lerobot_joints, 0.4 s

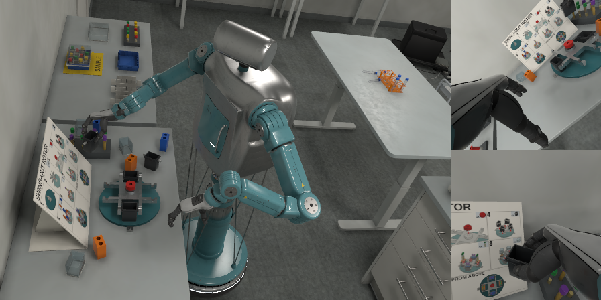R joints 39 30 -45 111 2 -87 110, 557 -177 183, 49 35 -80, 62 -78 3, 32, tips 15 23 124, 22 70 125, 4 71 125. L joints -7 59 16 130 63 -75 9, 380 351 203, 0 0 -100, -94 34 0, 96, tips 15 10 124, 21 -102 125, 4 -103 125. Torso joints 405. Base. Camera 894 1137 1329, -46 -61 -64, -87 47 18
{"right_j1.pos": 38.7, "right_j2.pos": 30.3, "right_j3.pos": -45.4, "right_j4.pos": 111.3, "right_j5.pos": 1.7, "right_j6.pos": -86.9, "right_j7.pos": 109.8, "right_grip.pos": 33, "right_thumb_x.pos": 15.3, "right_thumb_y.pos": 23.4, "right_thumb_z.pos": 123.8, "right_index_x.pos": 21.6, "right_index_y.pos": 70.0, "right_index_z.pos": 125.2, "right_middle_x.pos": 4.0, "right_middle_y.pos": 70.9, "right_middle_z.pos": 124.9, "left_j1.pos": -6.7, "left_j2.pos": 59.3, "left_j3.pos": 15.9, "left_j4.pos": 130.1, "left_j5.pos": 62.6, "left_j6.pos": -75.0, "left_j7.pos": 8.8, "left_grip.pos": 100, "left_thumb_x.pos": 15.1, "left_thumb_y.pos": 9.6, "left_thumb_z.pos": 123.8, "left_index_x.pos": 21.4, "left_index_y.pos": -102.4, "left_index_z.pos": 125.3, "left_middle_x.pos": 4.3, "left_middle_y.pos": -103.1, "left_middle_z.pos": 125.5, "t1.pos": 404.5, "forward.pos": 0.0, "left.pos": 0.0, "turn_left.pos": 0.0}

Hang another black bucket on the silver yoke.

{"right_j1.pos": 42.6, "right_j2.pos": 22.0, "right_j3.pos": -52.8, "right_j4.pos": 106.6, "right_j5.pos": 4.4, "right_j6.pos": -78.2, "right_j7.pos": 102.0, "right_grip.pos": 18, "right_thumb_x.pos": 18.3, "right_thumb_y.pos": 50.4, "right_thumb_z.pos": 114.8, "right_index_x.pos": 20.6, "right_index_y.pos": 51.0, "right_index_z.pos": 119.2, "right_middle_x.pos": 4.1, "right_middle_y.pos": 61.9, "right_middle_z.pos": 121.9, "left_j1.pos": -6.7, "left_j2.pos": 59.3, "left_j3.pos": 16.0, "left_j4.pos": 130.1, "left_j5.pos": 62.6, "left_j6.pos": -75.0, "left_j7.pos": 8.8, "left_grip.pos": 100, "left_thumb_x.pos": 15.2, "left_thumb_y.pos": 9.5, "left_thumb_z.pos": 123.9, "left_index_x.pos": 21.4, "left_index_y.pos": -102.4, "left_index_z.pos": 125.3, "left_middle_x.pos": 4.4, "left_middle_y.pos": -103.6, "left_middle_z.pos": 125.5, "t1.pos": 404.7, "forward.pos": 0.1, "left.pos": 0.0, "turn_left.pos": 0.0}
